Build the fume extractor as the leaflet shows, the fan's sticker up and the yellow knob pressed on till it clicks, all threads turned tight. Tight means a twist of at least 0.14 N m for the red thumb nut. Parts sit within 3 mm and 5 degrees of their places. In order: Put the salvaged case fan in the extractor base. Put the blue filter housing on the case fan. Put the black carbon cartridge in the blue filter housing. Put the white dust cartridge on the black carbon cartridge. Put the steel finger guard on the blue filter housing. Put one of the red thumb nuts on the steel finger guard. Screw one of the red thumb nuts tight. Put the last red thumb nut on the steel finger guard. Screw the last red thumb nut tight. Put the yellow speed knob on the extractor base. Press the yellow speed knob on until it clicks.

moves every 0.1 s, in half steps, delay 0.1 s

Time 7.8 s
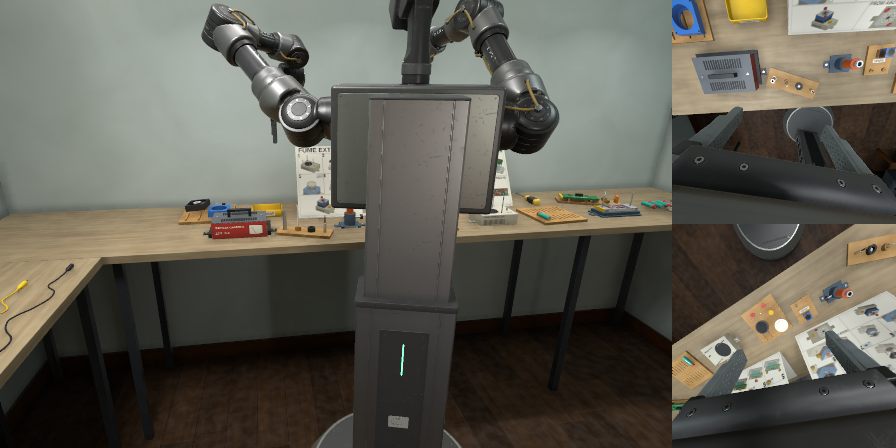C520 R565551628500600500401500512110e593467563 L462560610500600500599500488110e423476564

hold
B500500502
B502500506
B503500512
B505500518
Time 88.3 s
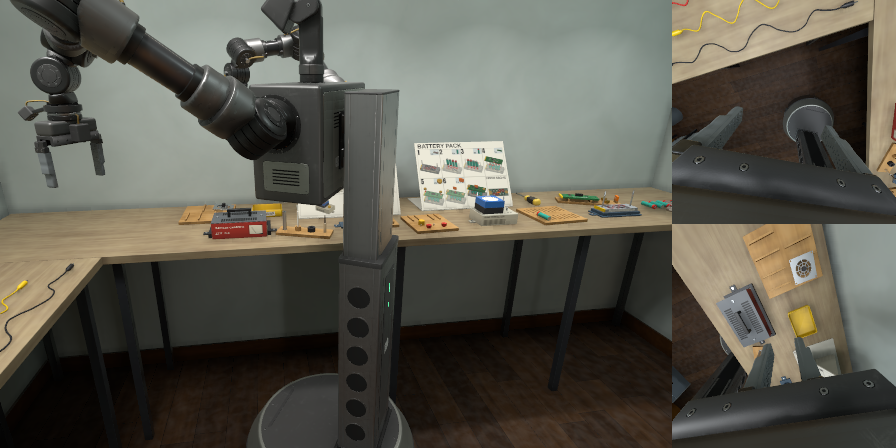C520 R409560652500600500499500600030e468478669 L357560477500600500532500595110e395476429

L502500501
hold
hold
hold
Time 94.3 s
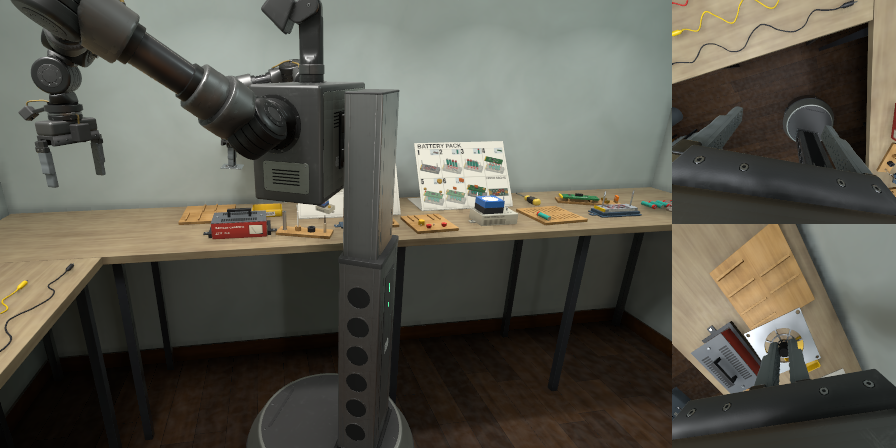C520 R396589667494600499515502599013e458505678 L357560477500600500532500595110e394476429

R557406457499508493500e540416482
R558408455499508493500e541424480
R555412456500508494500e543424475
R549424460500506496500e538438477
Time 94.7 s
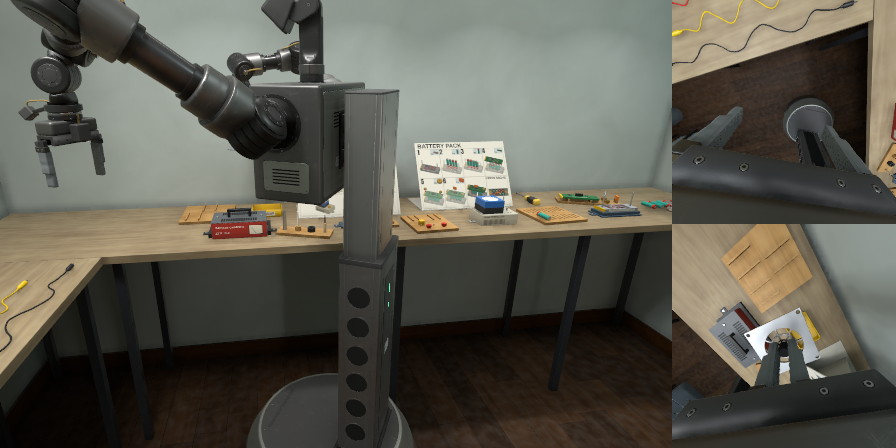C520 R407569659497600500520501598013e467489675 L357560477500600500532500595110e394476429

R542440467500506496500e533448479
R526464480e519468486
Re506486492
hold
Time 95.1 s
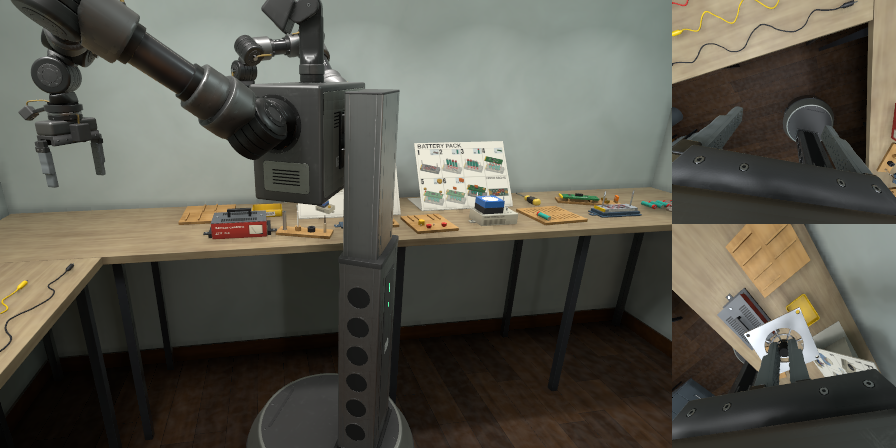C520 R415557652499600500524500597013e474478672 L357560477500600500532500595110e394476429

hold
hold
hold
hold
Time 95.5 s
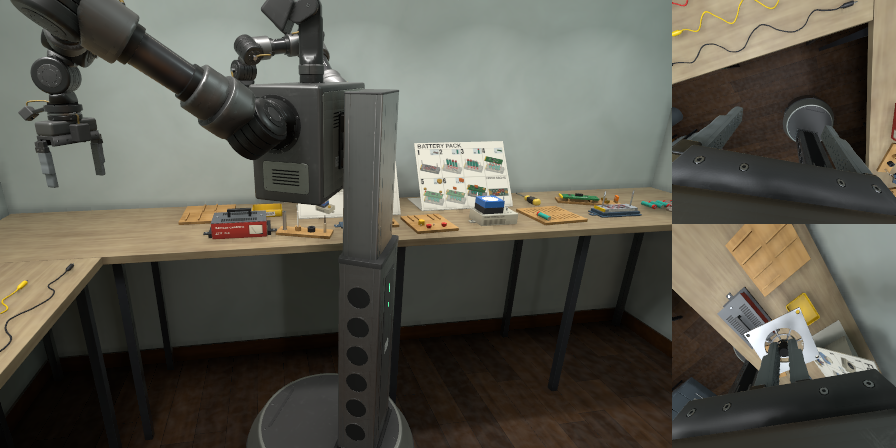C520 R415557652500600500524500597013e474478671 L357561477500600500532500595110e395476429

R501498498
hold
hold
hold
B500500498
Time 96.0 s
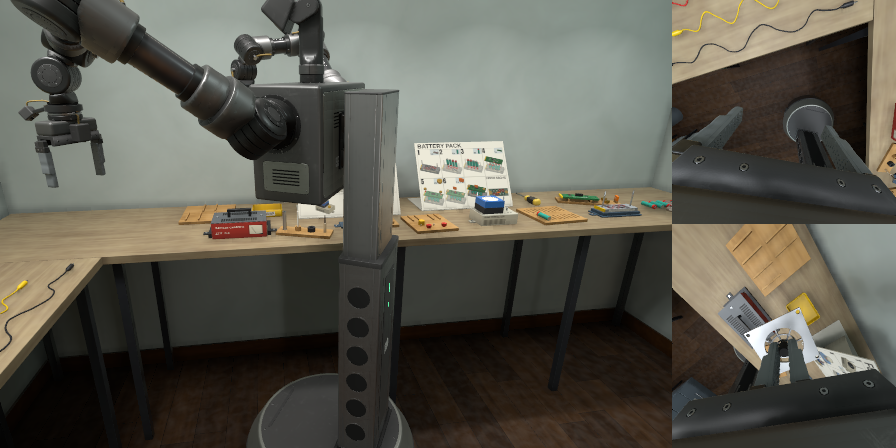C520 R415557652500600500524500597013e474478671 L357560477500600500532500595110e395476429

B500500493
B500500485
R500500500 B500500476
R501500503 B500500468
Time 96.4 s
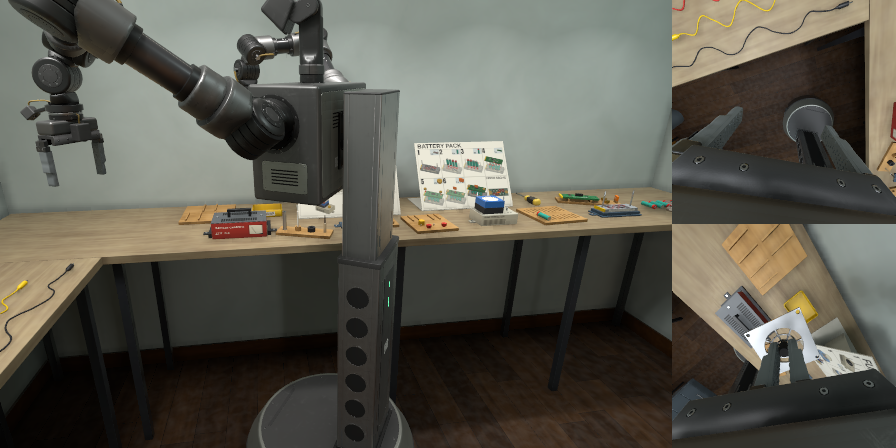C520 R418557653500600500526500597013e477478671 L356561480500600500534500594110e393476431

L500498504 B500500461
R504500502 B500500454
B500500447
B500500441
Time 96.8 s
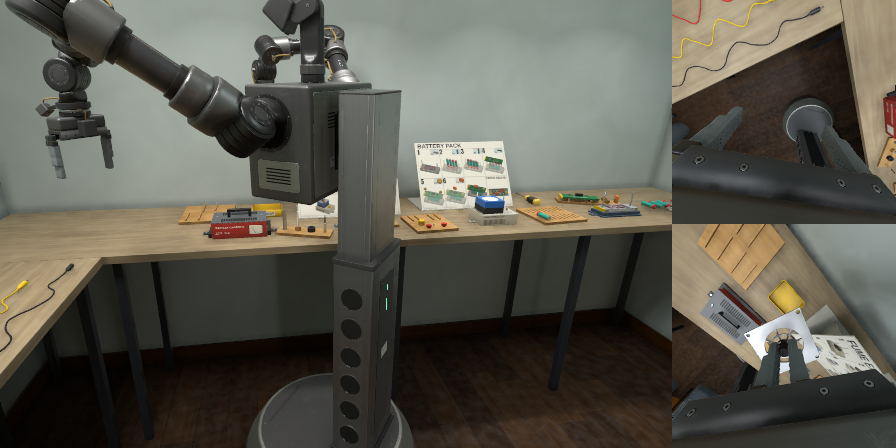C520 R432557661500600500537500593013e493478673 L351560496500600500544500590110e382476443

L502500501 B500500435
R502500501 B500500429
L501500503 B500500425
R504500502 B500500422
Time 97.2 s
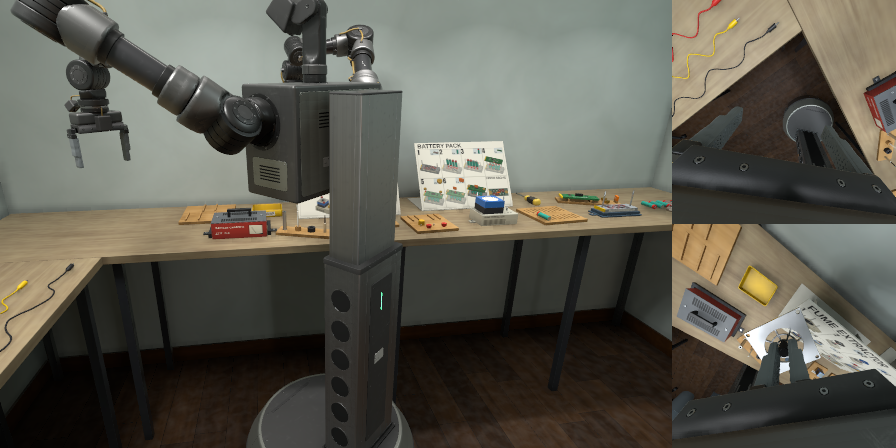C520 R462557672500600500556500583013e520478671 L347561527500600500563500578110e368476466

B500500419
B500500415
B500500415
B500500414
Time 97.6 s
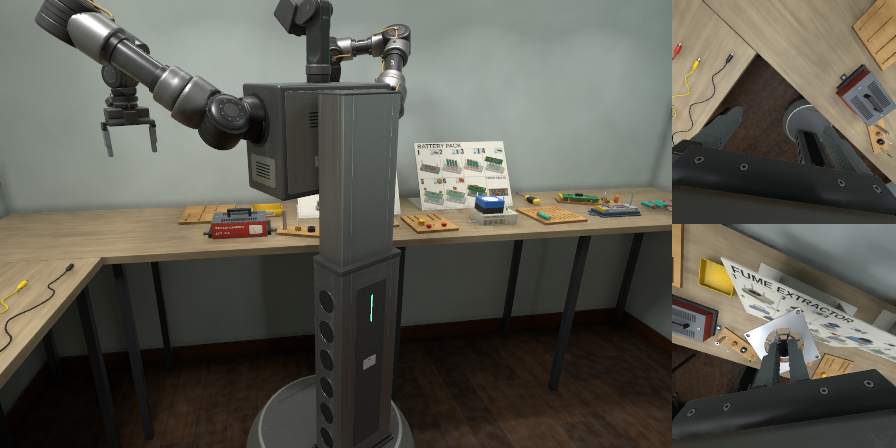C520 R497557676500600500574500567013e552478661 L351561563500600500579500561110e357476498

B500500415
B500500415
B500500416
B500500418
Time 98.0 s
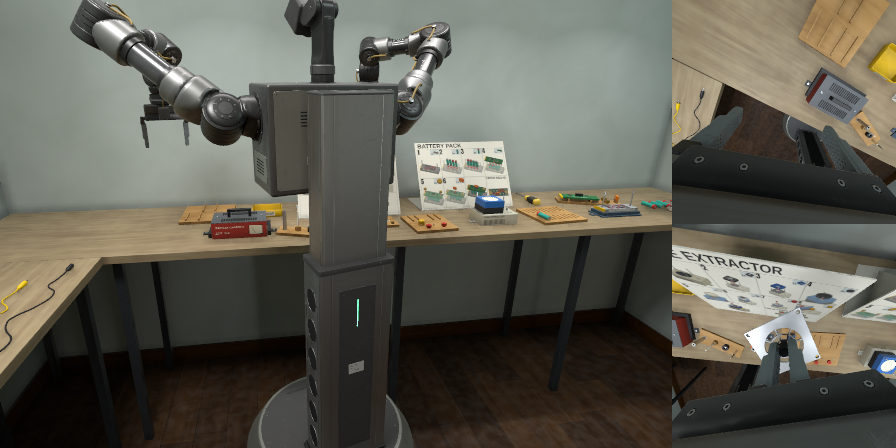C520 R533557671500600500588500547013e583478643 L364561598500600500592500539110e353476534

B500500422
B500500427
B500500431
R498498499 B500500436
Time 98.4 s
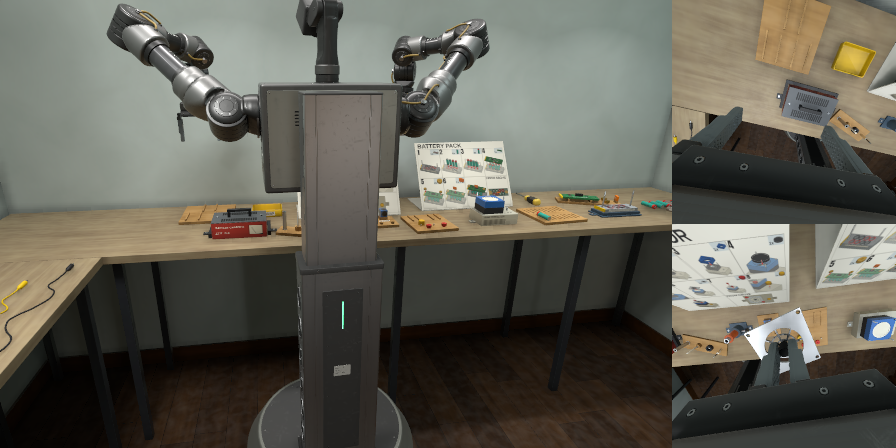C520 R560557661500600500596500529013e607478620 L380560623500600500598500520110e358476566

B500500442
B500500448
L496500498 B500500455
R498498499 B500500463
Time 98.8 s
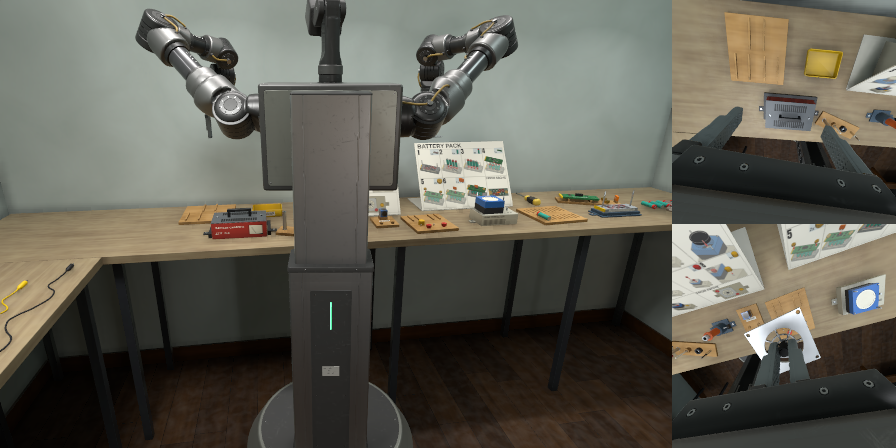C520 R584557646500600500600500510013e621478599 L400560643500600500600500501110e367476590

B500500471
R496498500 B500500478
L499500497 B500500486
R497500501 L497500497
